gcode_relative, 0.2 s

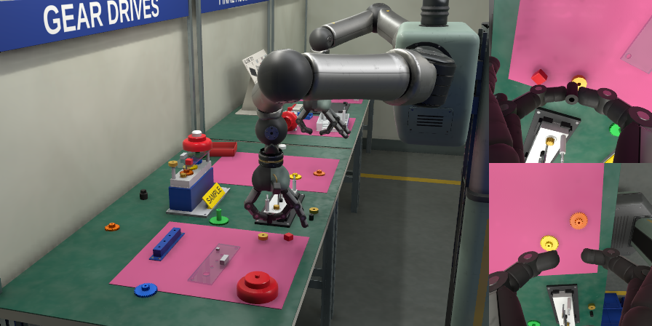R 381 -327 136, 0 0 -100, -100 0 0, 22, tips 0 -21 128, 23 103 129, 0 19 131, -23 100 131. L 406 226 65, 1 0 -100, 95 31 1, 8, tips 0 15 129, 23 -83 142, 0 -10 130, -23 -84 142. Base. Camera 114 1469 642, 26 -91 -32, -96 -27 -1

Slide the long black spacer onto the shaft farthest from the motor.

T1 G91 G1 X0.0 Y-0.4 Z-0.2
T2 G91 G1 X3.0 Y-46.8 Z6.4 A0.0 B0.0 C0.0 S0.0
T2 M100 (ring) 0.0 1.9 1.7
